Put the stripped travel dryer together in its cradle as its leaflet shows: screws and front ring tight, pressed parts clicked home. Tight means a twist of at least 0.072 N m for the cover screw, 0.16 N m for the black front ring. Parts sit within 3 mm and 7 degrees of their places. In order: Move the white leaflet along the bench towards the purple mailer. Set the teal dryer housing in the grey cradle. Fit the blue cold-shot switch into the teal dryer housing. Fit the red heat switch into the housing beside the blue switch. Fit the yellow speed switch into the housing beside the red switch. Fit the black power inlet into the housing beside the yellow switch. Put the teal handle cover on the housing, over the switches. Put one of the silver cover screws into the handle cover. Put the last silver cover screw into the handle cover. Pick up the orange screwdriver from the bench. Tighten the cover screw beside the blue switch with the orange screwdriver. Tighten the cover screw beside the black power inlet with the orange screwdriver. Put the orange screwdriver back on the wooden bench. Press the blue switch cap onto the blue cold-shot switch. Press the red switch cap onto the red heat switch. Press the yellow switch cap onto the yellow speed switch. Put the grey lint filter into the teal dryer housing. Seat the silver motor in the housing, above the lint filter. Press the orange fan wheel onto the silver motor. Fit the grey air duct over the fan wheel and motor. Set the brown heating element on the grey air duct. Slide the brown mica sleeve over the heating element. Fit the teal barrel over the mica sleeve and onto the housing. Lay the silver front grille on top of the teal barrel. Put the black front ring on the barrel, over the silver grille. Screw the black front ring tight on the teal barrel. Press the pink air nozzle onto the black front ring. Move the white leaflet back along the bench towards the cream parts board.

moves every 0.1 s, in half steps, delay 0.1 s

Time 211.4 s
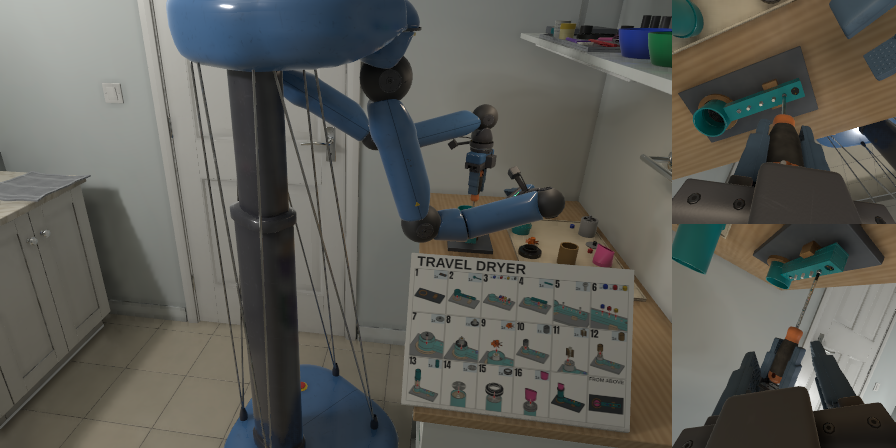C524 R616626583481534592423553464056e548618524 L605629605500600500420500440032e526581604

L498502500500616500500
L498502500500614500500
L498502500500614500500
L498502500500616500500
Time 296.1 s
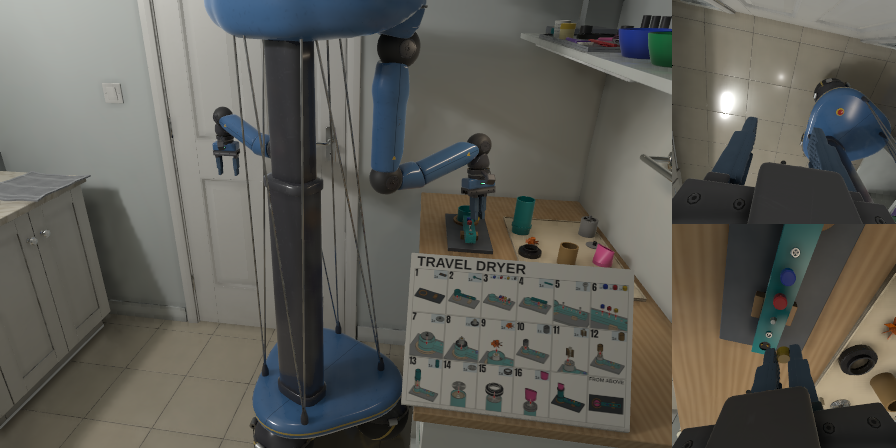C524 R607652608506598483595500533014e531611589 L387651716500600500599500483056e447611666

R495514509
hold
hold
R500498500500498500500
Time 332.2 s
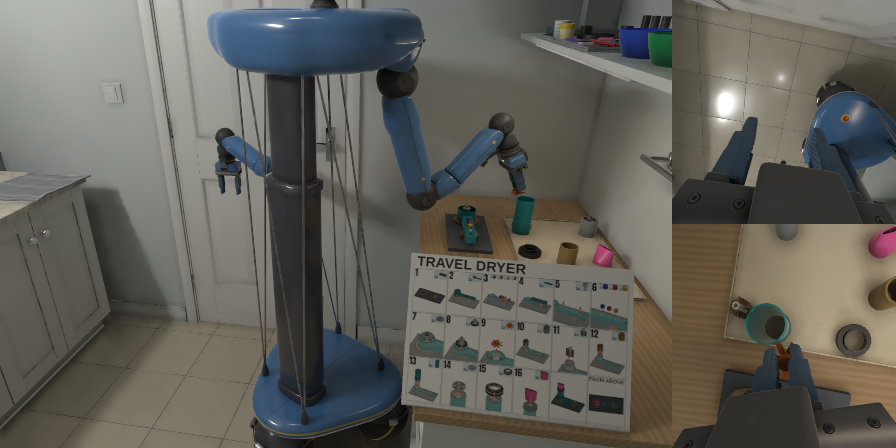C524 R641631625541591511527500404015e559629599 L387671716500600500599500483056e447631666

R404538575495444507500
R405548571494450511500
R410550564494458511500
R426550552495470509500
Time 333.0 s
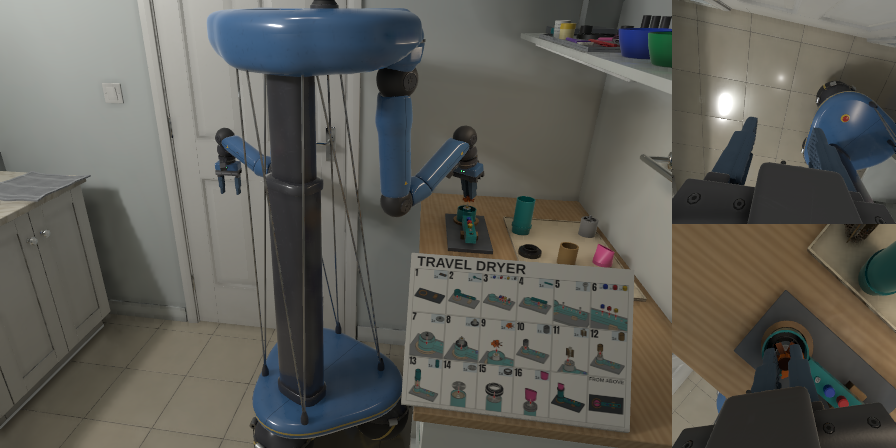C524 R613649645523595521567500426015e541632594 L387671716500600500599500483056e447631666

hold
R500500500
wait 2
R500502500
R500504500
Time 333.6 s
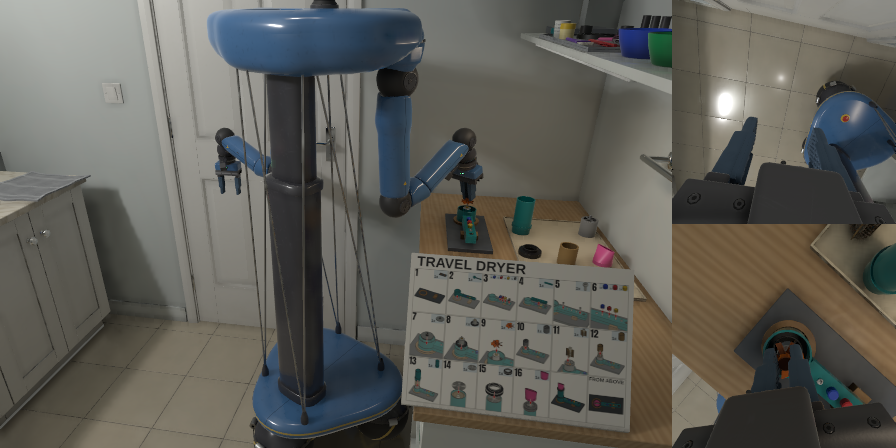C524 R613649645523595521567500426015e541632594 L387671716500600500599500483056e447631666

R500506498
R500506498
R500506500
R500506500
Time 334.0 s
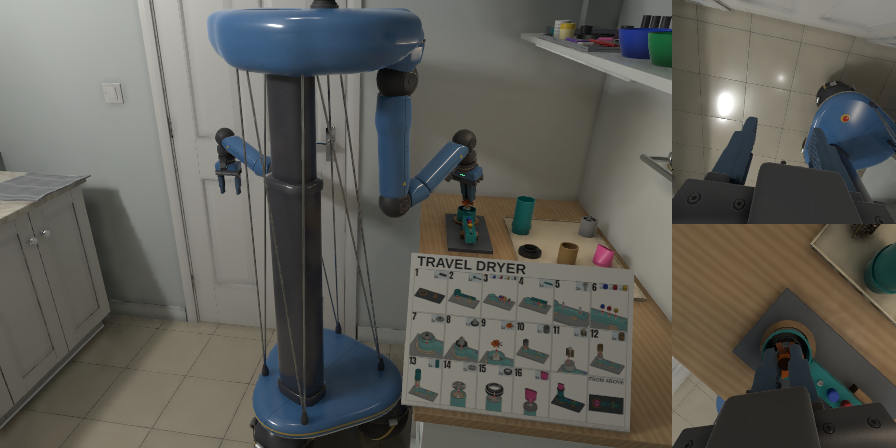C524 R613651645523595521567500426015e540632593 L387671716500600500599500483056e447631666

hold
R500506500
hold
R500500500
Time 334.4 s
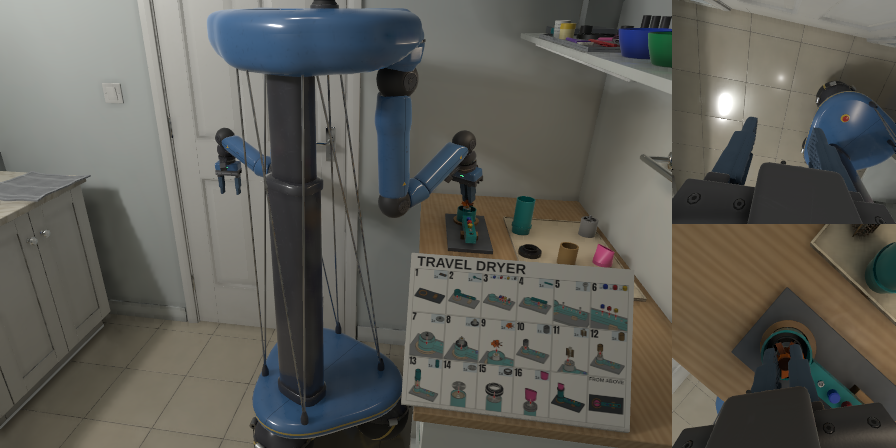C524 R613651645523595521567500426015e540632593 L388671716500600500599500483056e447631666

hold
R500502500
R500506500
R500510500
R500510500
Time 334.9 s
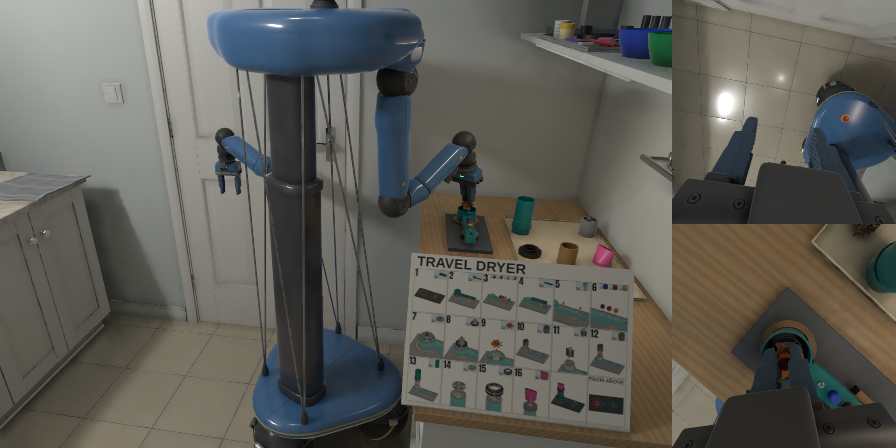C524 R613652645523595521567500426015e539632593 L387671716500600500599500483056e447631666

R500512500
R500518500
R500522500
R500526500
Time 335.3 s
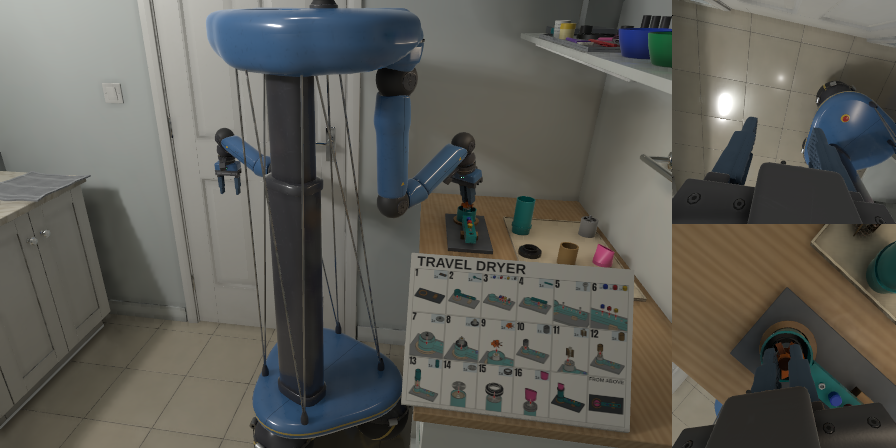C524 R613653645524595522567500426015e539632592 L387671716500600501599500483056e447631666

R500530500
R504502501500500502500
R502500500
hold
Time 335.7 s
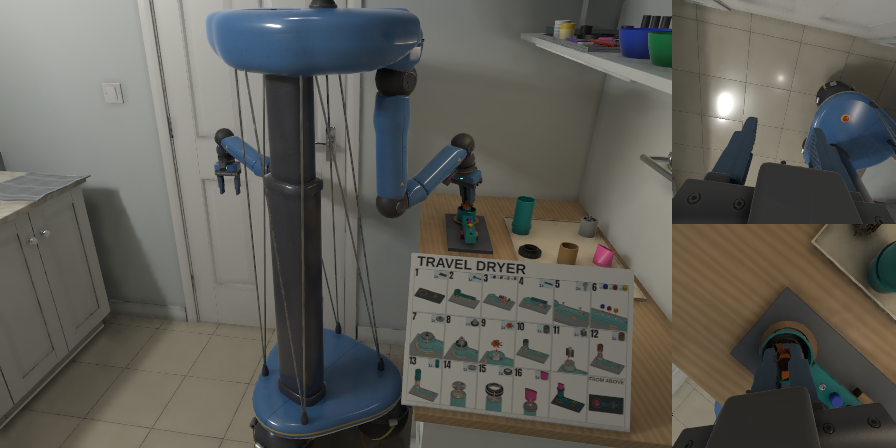C524 R613653645524595522567500426015e539632593 L387672716500600500599500483056e447631666

hold
hold
hold
hold
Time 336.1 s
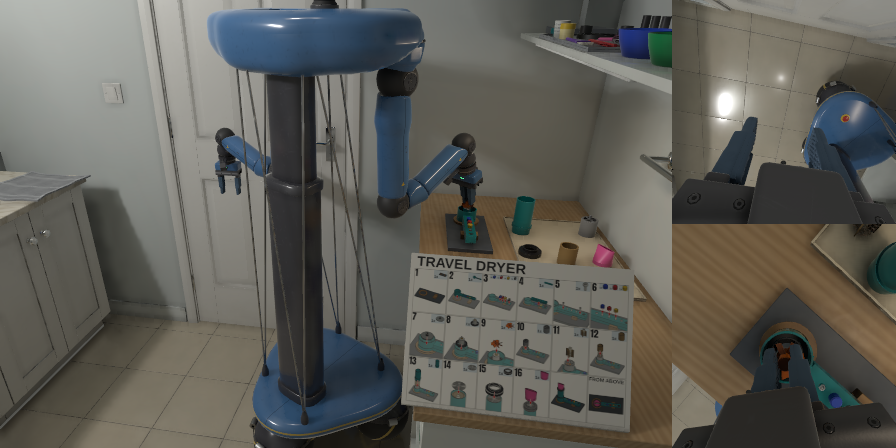C524 R613653645524595522567500426015e539632592 L387671716500600500599500483056e447631666

hold
R498498500498500502500
hold
R500494500
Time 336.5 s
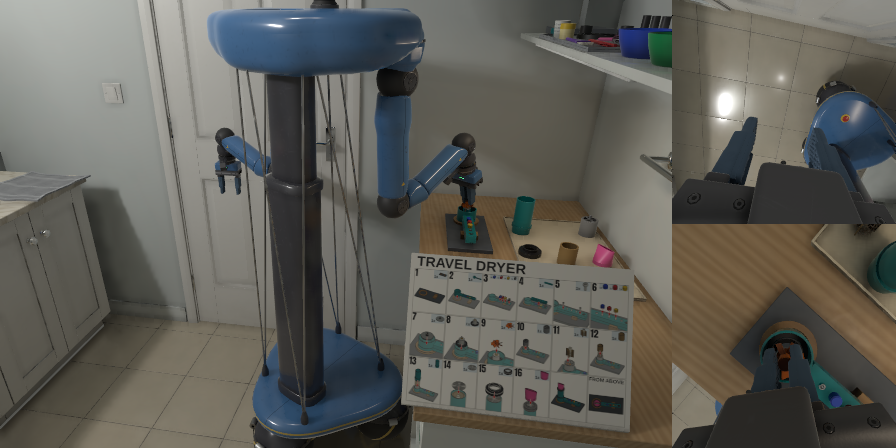C524 R613653645523595521567500426015e539632593 L387671716500600500599500483056e447631666

R500490500
hold
hold
hold
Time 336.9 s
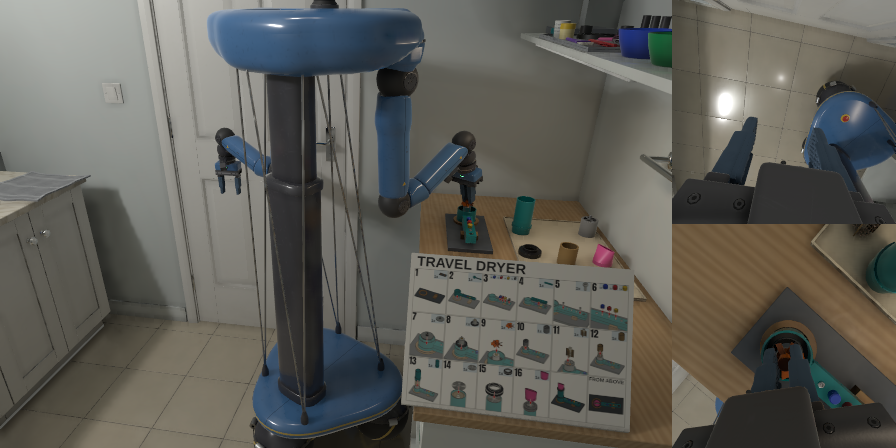C524 R613652645523595521567500426015e540632593 L387671716500600500599500483056e447631666

R500506498
R500510498500500500510
R500506500500500500509
hold
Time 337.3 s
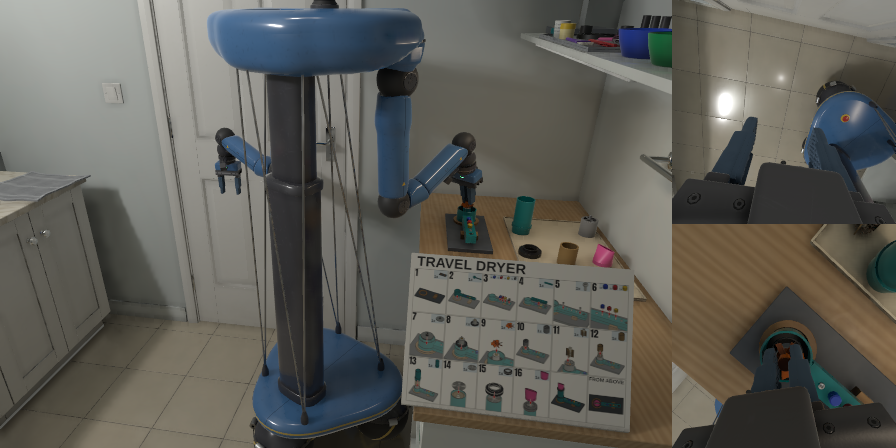C524 R613653645523595521567500426015e539632593 L387671716500600500599500483056e447631666

hold
hold
hold
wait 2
R500478500
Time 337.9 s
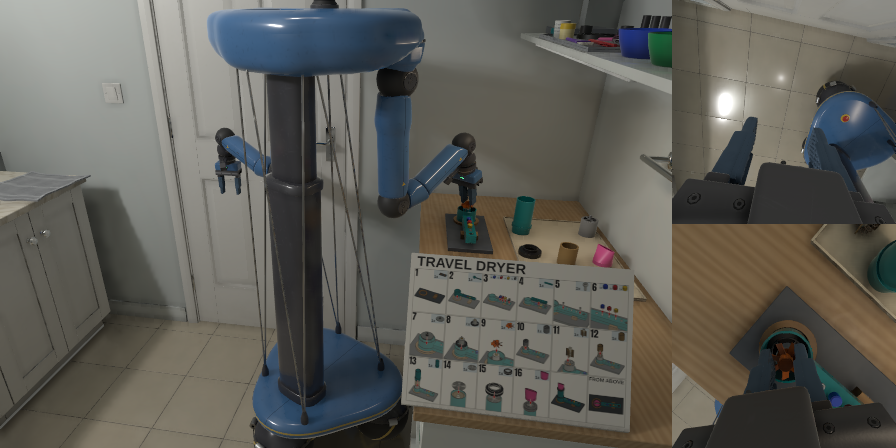C524 R613653645523595521567500426024e539632593 L387671716500600500599500483056e447631666

R504456499
R521452495502504498500
R544454490502508498540
R577462483502516498540
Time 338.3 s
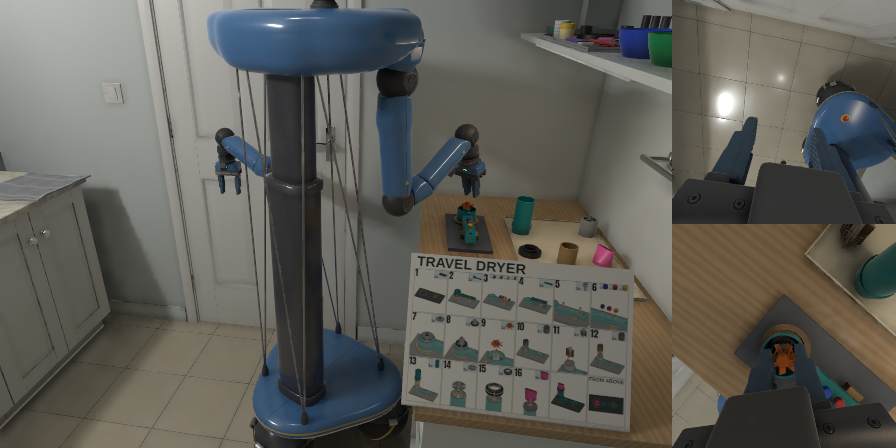C524 R618643644525595521565500424024e546631597 L387671716500600500599500483056e447631666

R606468477503522496540
R621474471503528496540
R626478470503534496529
R628484468501540494500
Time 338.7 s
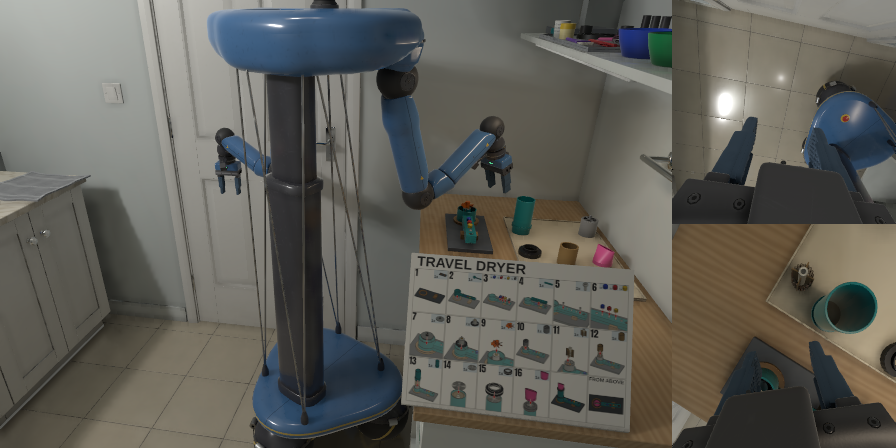C524 R643637638531594517547501412068e564627603 L388671716500600500599500483056e447631666

R628492468501542494500
R628502468501542494500
R630512467501542492500
R628522466501540492500
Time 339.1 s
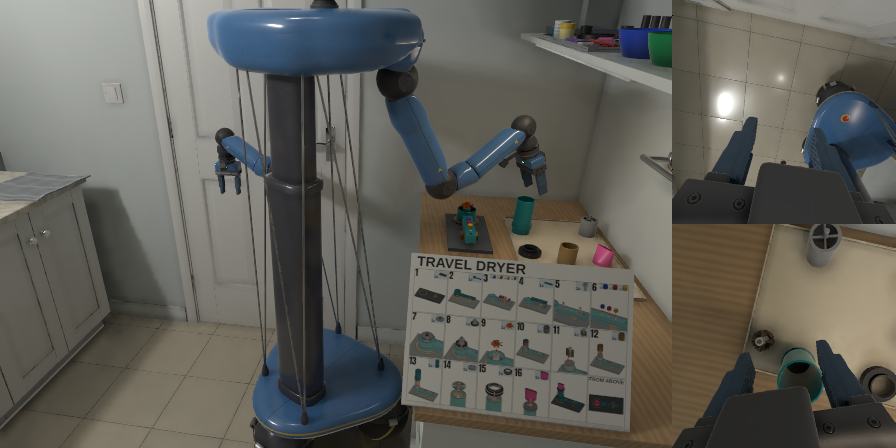C524 R668637632537592508521500402068e577621605 L387671716500600500599500483056e447631666

R626528468501536492500
R622532469499532494500
R613534472499528494500
R597534476501520494500
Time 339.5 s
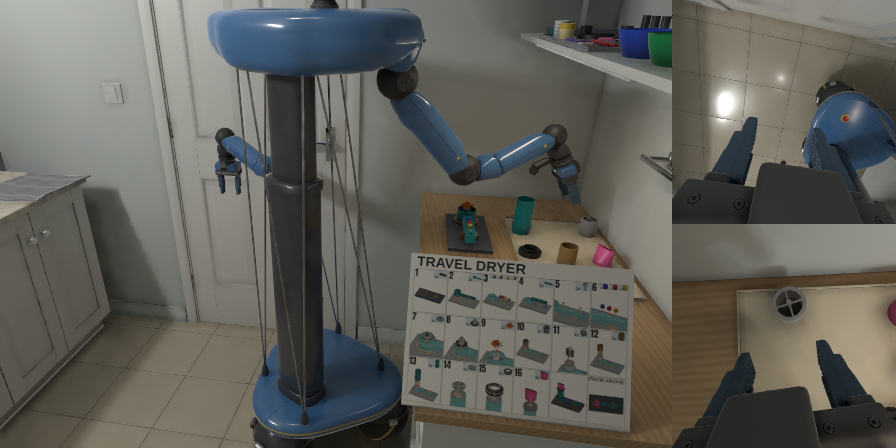C524 R696644625541591498495500400068e594610607 L387671716500600500599500483056e447631666

R575532483501512496500
R548526489500508498500
R527518494500504498500
R510510497
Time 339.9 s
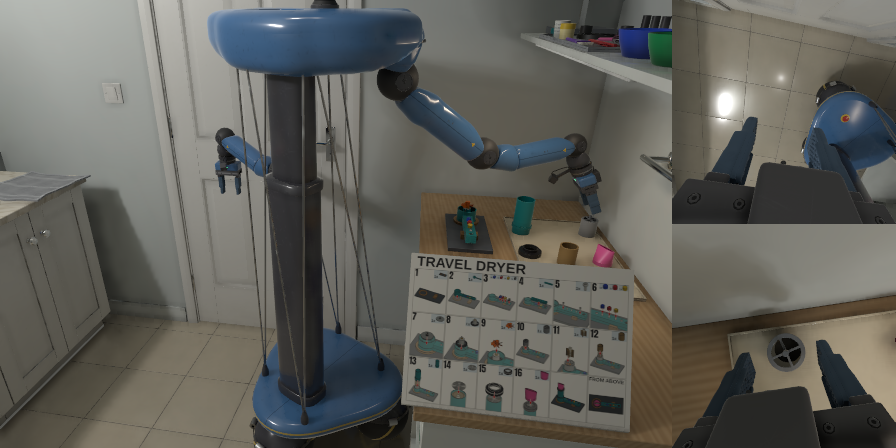C524 R711650621542590494486500401068e608596607 L388671716500600500599500483056e447631666

hold
hold
hold
R502514502
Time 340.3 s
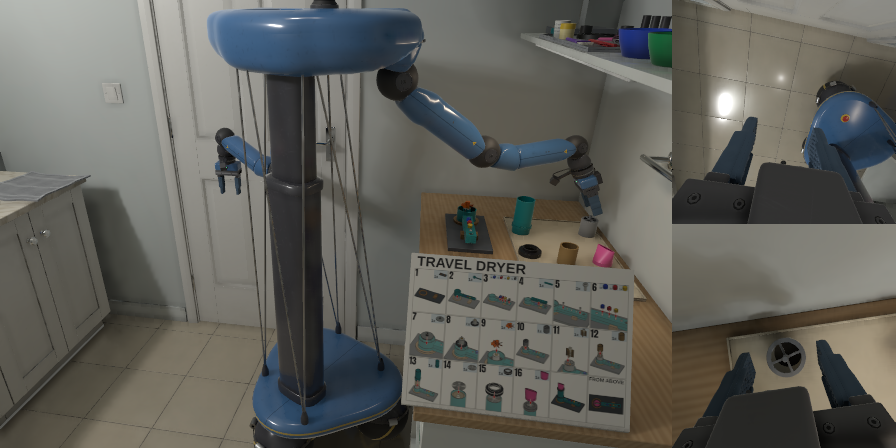C524 R711651621543590494486500401068e608596607 L387671716500600500599500483056e447631666

R502528502
R502536500
R500540500
R500534500
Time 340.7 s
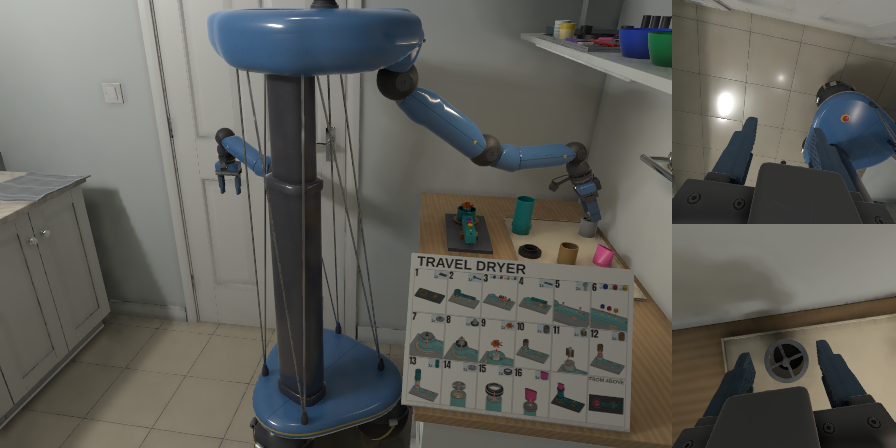C524 R711657622543590494486500401068e608595608 L387671716500600500599500483056e447631666

R500526500
R500516500
R498508500
hold
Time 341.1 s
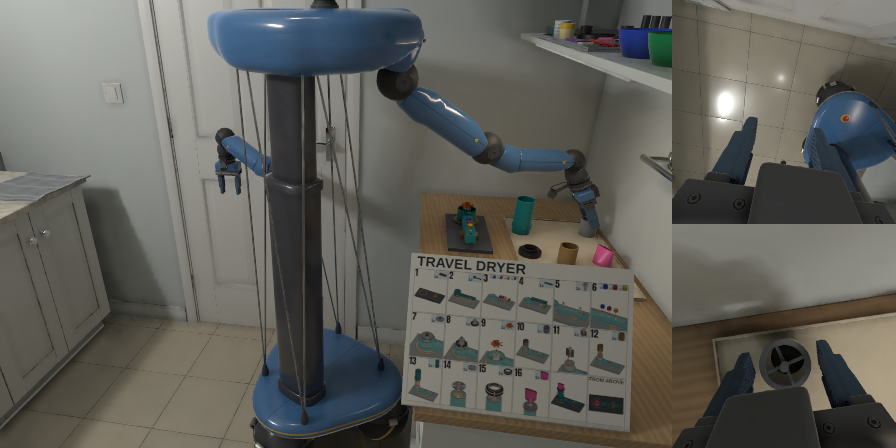C524 R711662622543590494486500401068e610594608 L387671716500600500599500483056e447631666

R500502500500500500460
R500500500500500500460
R500498500500500500460
hold
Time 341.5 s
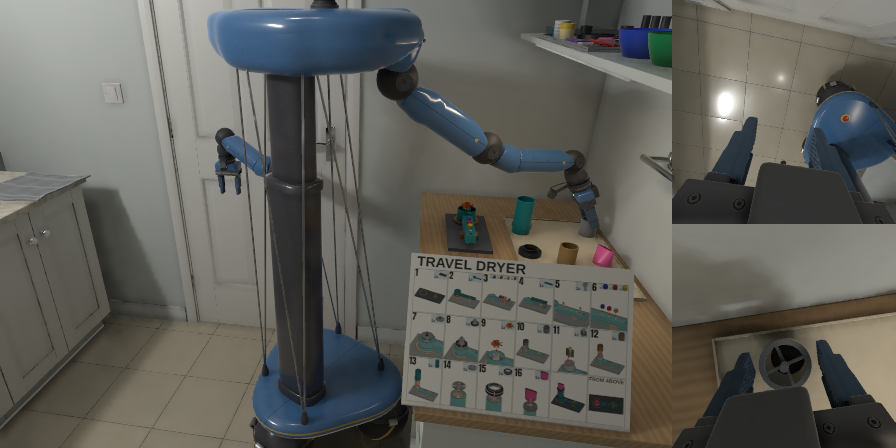C524 R711663622543590494486500401060e610594608 L387671716500600500599500483056e447631666

R500500500500500500460
R500500500500500500490
R500500500500500500490
R500500500500500500490
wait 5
R500498498 L500496500
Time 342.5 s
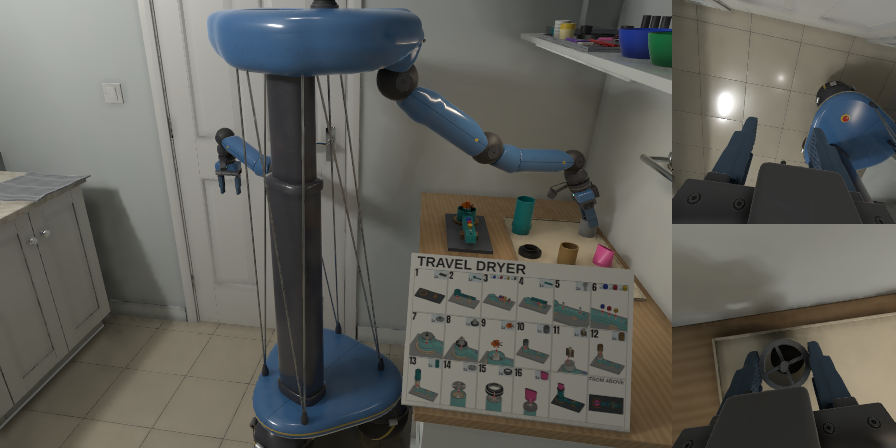C524 R711663622543590494486500401051e610594608 L387671716500600500599500483056e447631666

R500488500e498488500 L500488500e500486500
R500472500e500472500 L500474500e500472500
R500460500e498464500 L500462500e500462500
R498452498e496466499 L498452500e498460502
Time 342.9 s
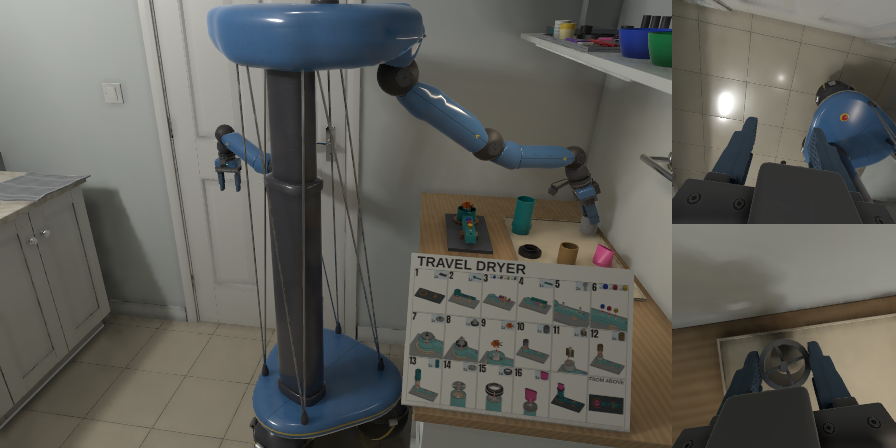C524 R712657622543590494486500401051e610589608 L388666716500600500599500483056e447626666

R498452500e496464499 L498452500e498460502
R500456500e500462500 L500458498e500460500
R500460500e500462500 L502462500e500462500
R500460500e500462500 L500462500e500462500
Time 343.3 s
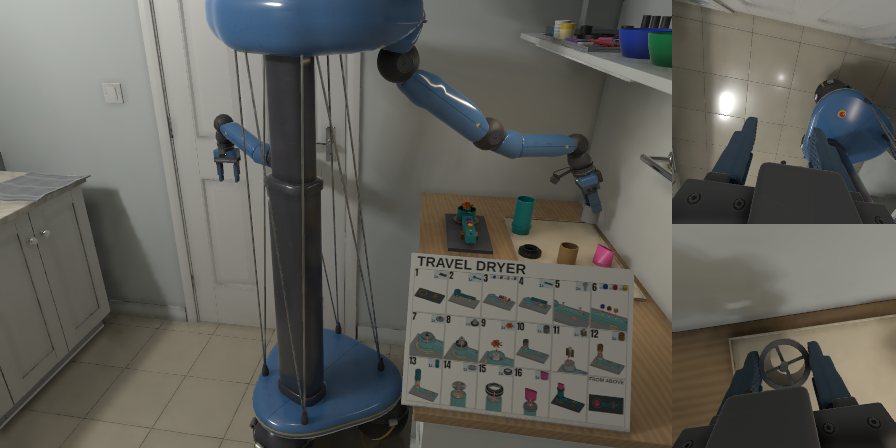C524 R711647622543590494486500401051e609581608 L388656716500600500599500483056e447617667

R500464500e500460500 L500464500e500460500
R500460500e500460500 L500460500e500460500
R500458500e500462500 L500460500e500460500
R500462500e500462500 L498462500e500460500
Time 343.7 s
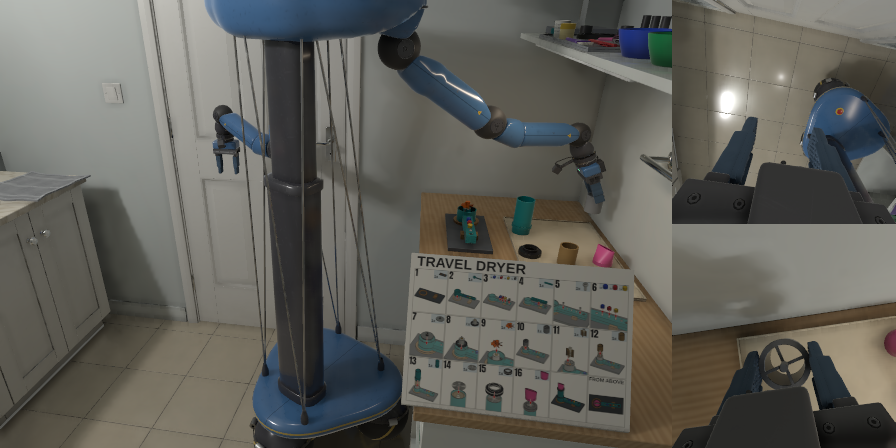C524 R711638622543590494486500401051e609572608 L388647716500600500599500483056e447609667

R500462500e500462500 L498462500e500460500
R500460500e500462500 L500462500e500460500
R500462500e500462500 L500462500e500460500
R498468500e500460500 L500468500e502462498
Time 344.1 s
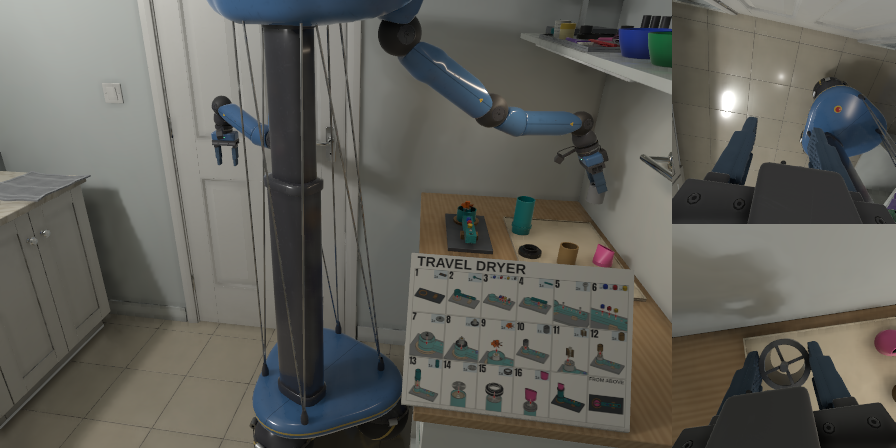C524 R711630622543590494486500401051e609563608 L387639716500600500599500483056e447600667

R500478500e502462500 L500480500e503466496
R500492500
hold
hold
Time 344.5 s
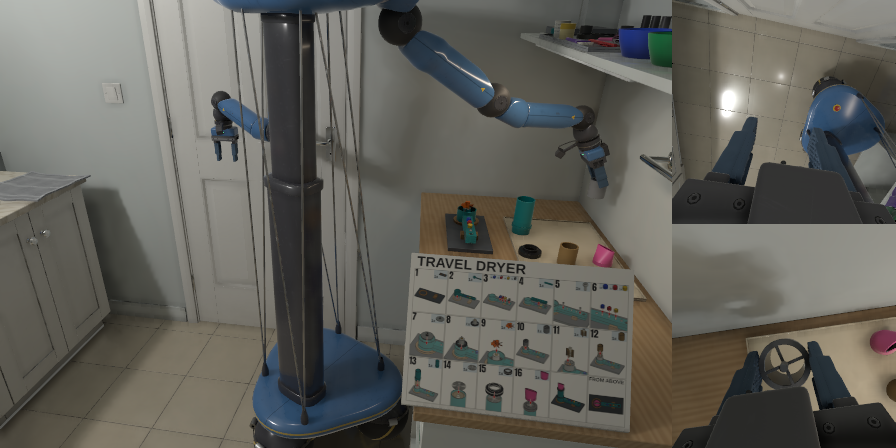C524 R711628622543590494486500401051e610558608 L387636716500600500599500483056e447596666

hold
hold
R483502504501496496500
R460506508501492492500
R437508515501486494500
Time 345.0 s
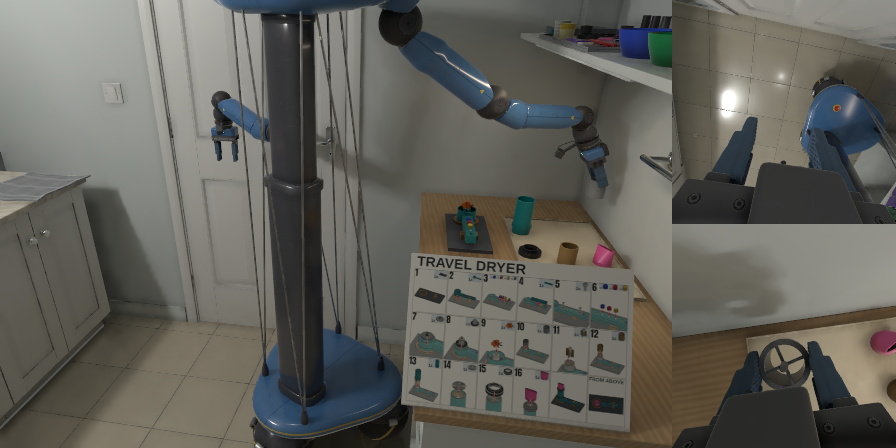C524 R709628622545589495488501401051e603567607 L388636716500600500599500483056e447596666

R420504519501480496500
R401498524498470498500
R384492530498458500500
R378490533497450504500
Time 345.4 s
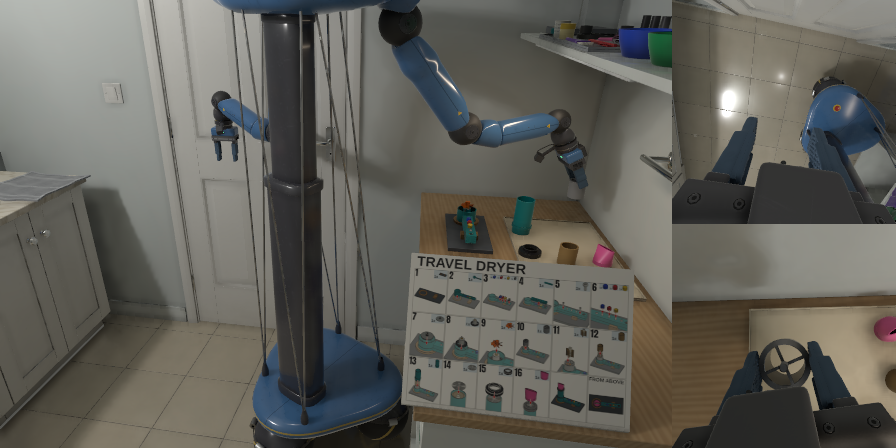C524 R690628627548588504507500400051e582584604 L387636716500600500599500483056e447596666

R376490532497446506500
R374492532499442504500
R374496532499440504500
R374502532499440504500
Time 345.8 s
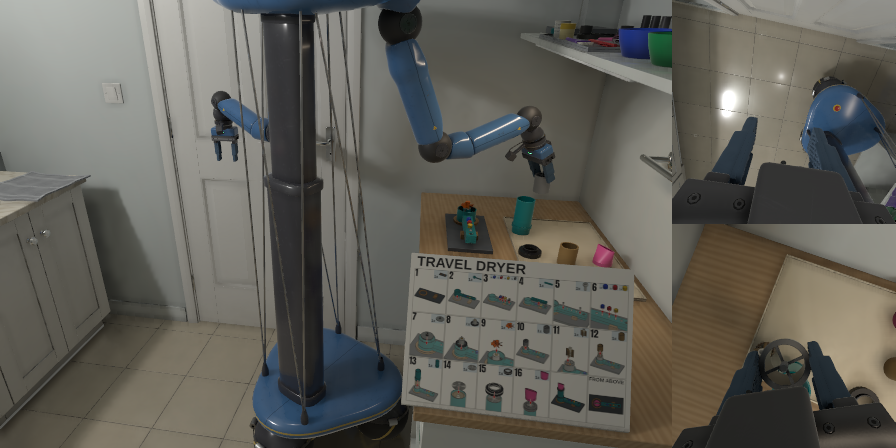C524 R662626634540589521547500412051e562593599 L387636716500600500599500483056e447596666

R374508532500442502500
R374516530500444502500
R374522530500450502500
R383528527500458502500
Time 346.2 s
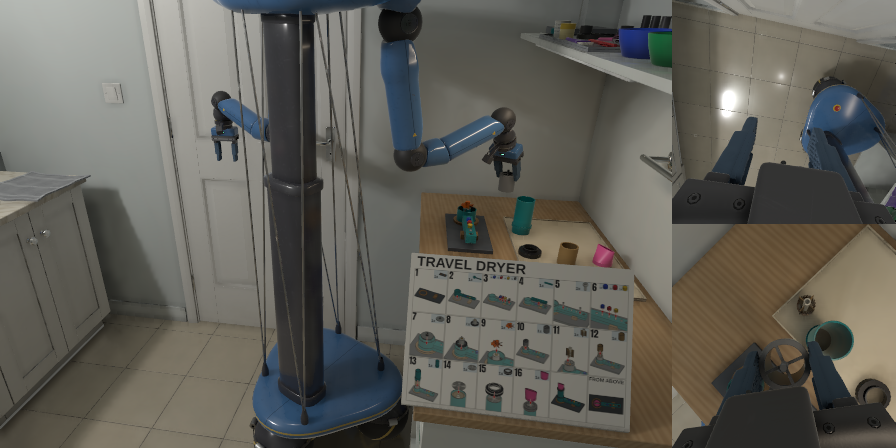C524 R638628640529590533576499435051e548596595 L387636716500600500599500483056e447596666

R395530525500468502500
R420534519500478502500
R448542511502486500500
R473540506502494500500
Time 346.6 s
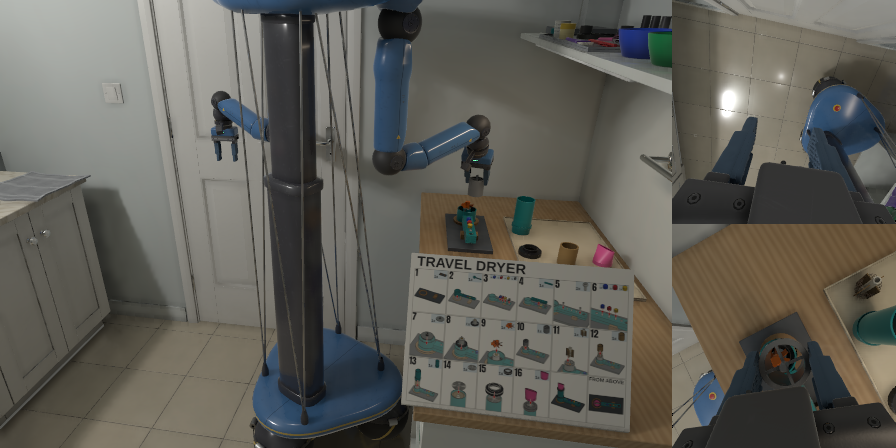C524 R616635645519590538590500456051e533596590 L387636716500600500599500483056e447596666

R490530503
R498518500
hold
hold
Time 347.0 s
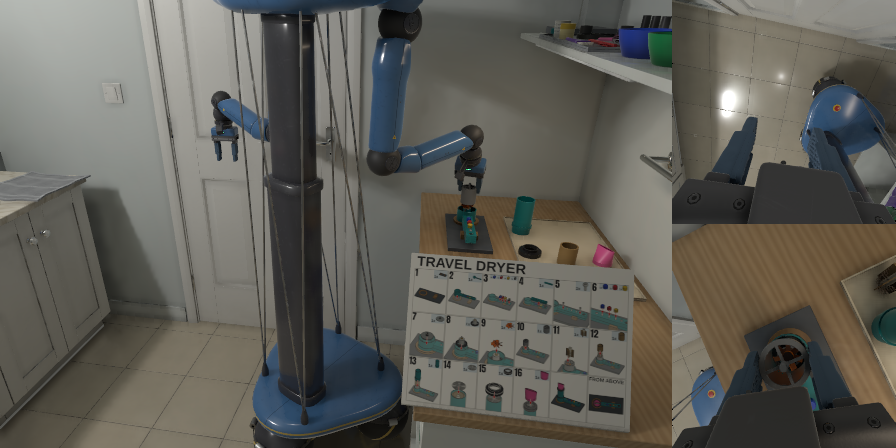C524 R612642646518590540591500458051e530596588 L387636716500600500599500483056e447596666

R498500500
R498504500
R500508498
R502508498
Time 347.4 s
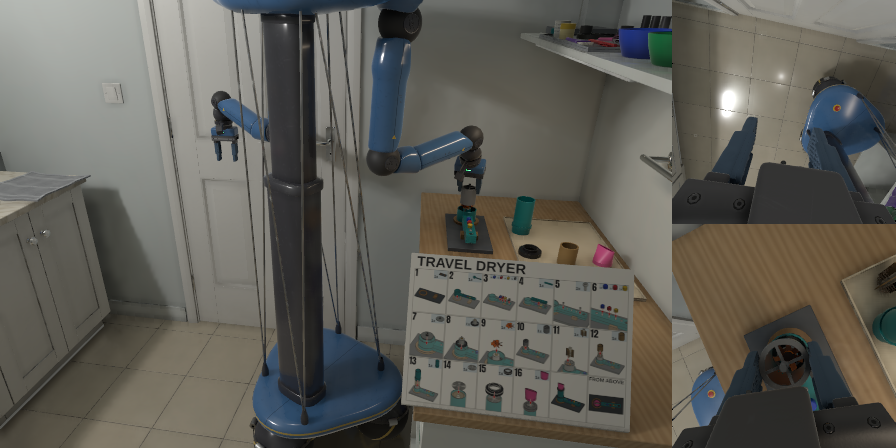C524 R612643646518590540591500458051e530596588 L387636716500600500599500483056e447596666

R502506500
hold
R500502500
R498506500
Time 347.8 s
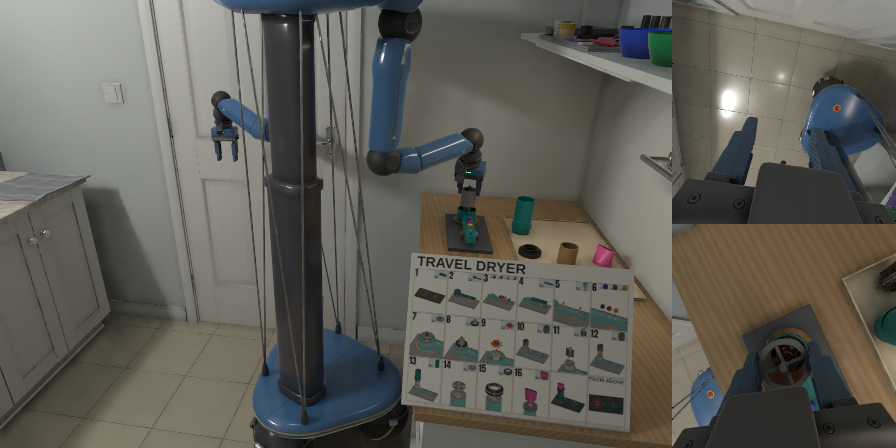C524 R612644646518590540591500458051e530596588 L387636716500600500599500483056e447596666

R498508500
R500510500
R500510500
R500510500
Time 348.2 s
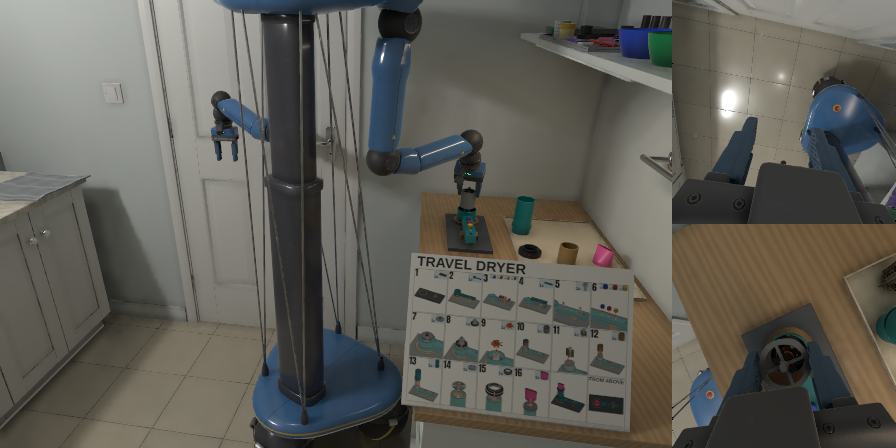C524 R612646646518590540591500458051e529596588 L387636716500600500599500483056e447596666

R500510500
R500510500
R500510498
R500510498
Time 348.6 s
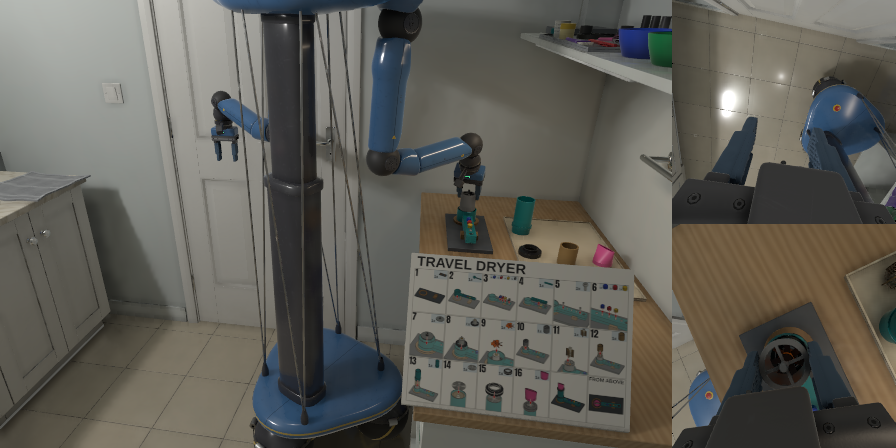C524 R612648646518590540591500458051e529596588 L387636716500600500599500483056e447596666

R500512500
R500512500
R500510500
R500508500
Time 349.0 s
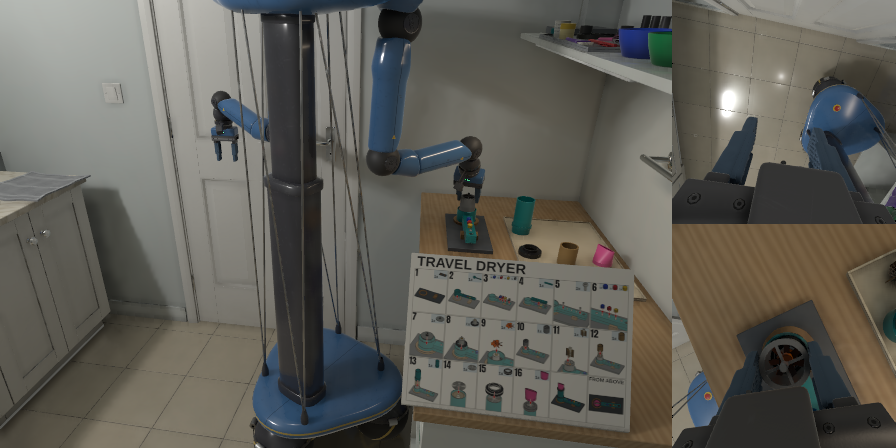C524 R612651646518590540591500458051e529596588 L387636716500600500599500483056e447596666

R500508500
R500508500
R500506500
R500504500
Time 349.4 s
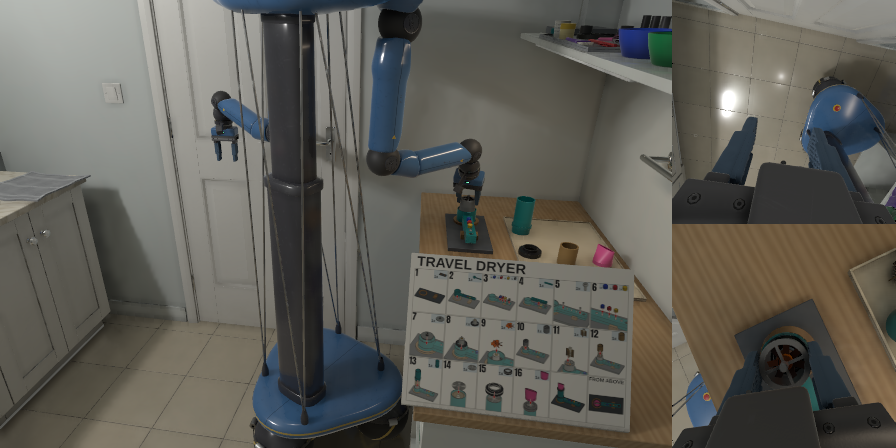C524 R612653646518590540591500458051e530596588 L387636716500600500599500483056e447596666

hold
hold
R500500500
R500504500
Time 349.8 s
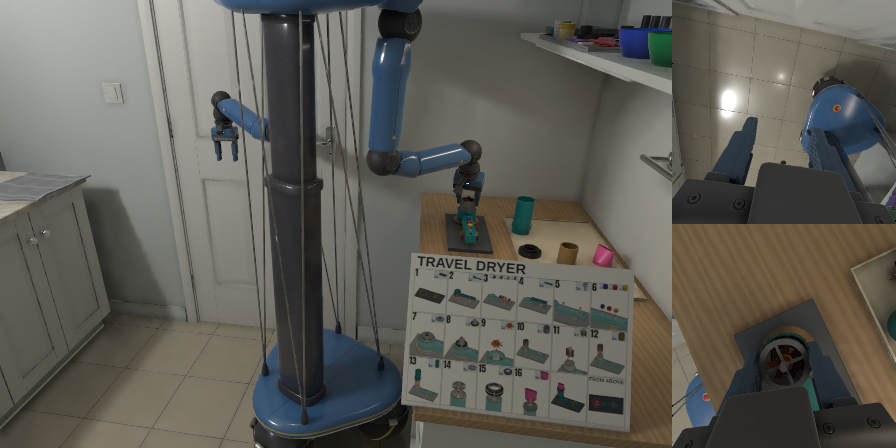C524 R612653646518590540591500458051e530596588 L387636716500600500599500483056e447596666

R500506500
R500506500
hold
hold
R500504500
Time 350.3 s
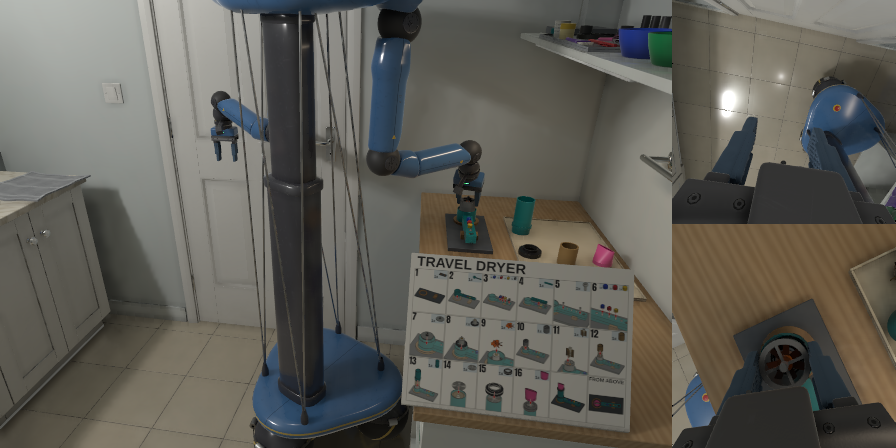C524 R612654646518590540591500458051e530596588 L387636716500600500599500483056e447596666

R500502500500500500510
R500500500500500500509
hold
hold
hold
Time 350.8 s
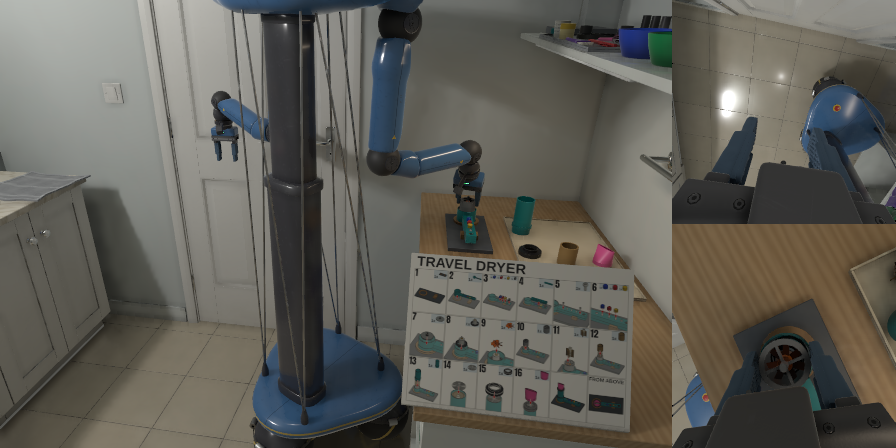C524 R612654646518590540591500458061e530596588 L387636716500600500599500483056e447596666

hold
hold
hold
R500472498
R502444498
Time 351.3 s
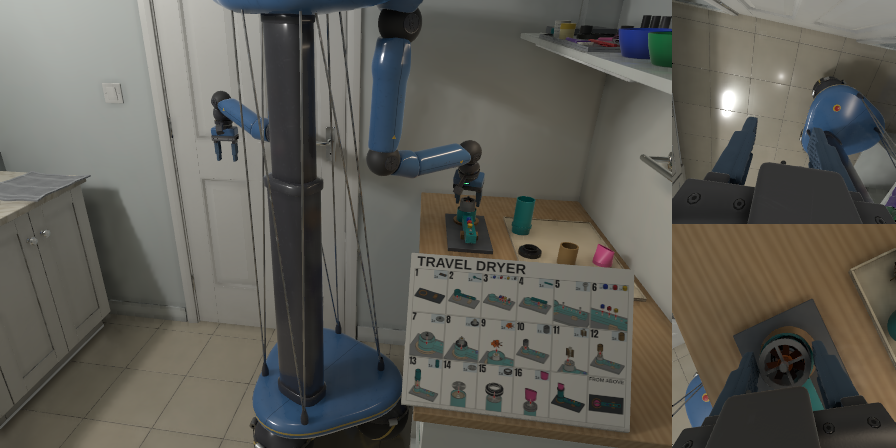C524 R612651646518590540591500458060e529596588 L387636716500600500599500483056e447596666

R514438500498502502500
R532446503496504501471
R566464504493512503500
R601482503489522506500
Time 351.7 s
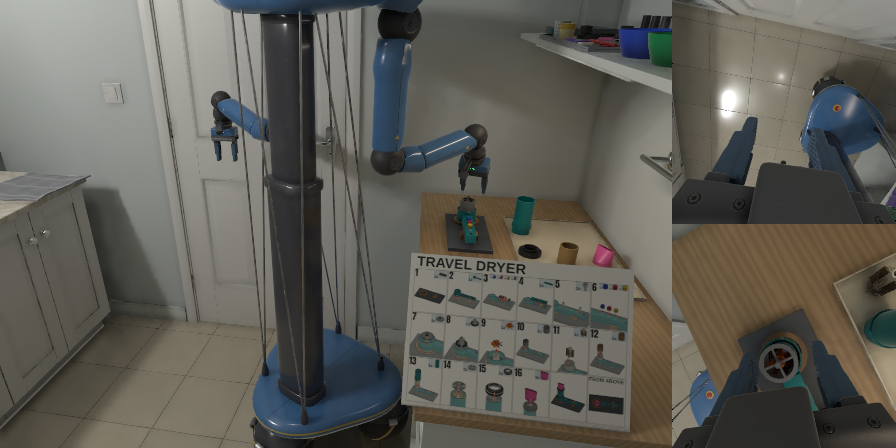C524 R620640646519591536589500454060e537596591 L387636716500600501599500483056e447596666

R621498502484530512500
R629508501482536514500
R625522500482538514500
R615538501484534512500
